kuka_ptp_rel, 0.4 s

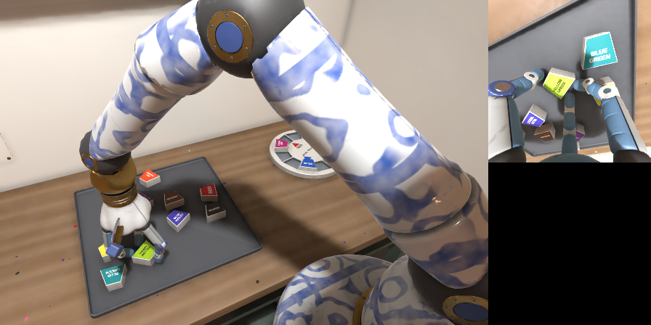R joints -40 44 -1 95 0 41 0, 447 313 828, 0 -1 -100, 78 63 0, 40, tips 0 -53 147, 14 8 147, -13 8 146. Torso joints 525. Base. Camera -7 309 1385, 69 -36 -63, -45 -89 3

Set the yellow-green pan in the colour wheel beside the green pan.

GRIP(14.7)
SET_thumb({thumb_x 0.0, thumb_y 18.8, thumb_z -0.1})
SET_index({index_x -6.5, index_y -3.5, index_z 0.1})
SET_middle({middle_x 5.2, middle_y -2.5, middle_z 0.2})
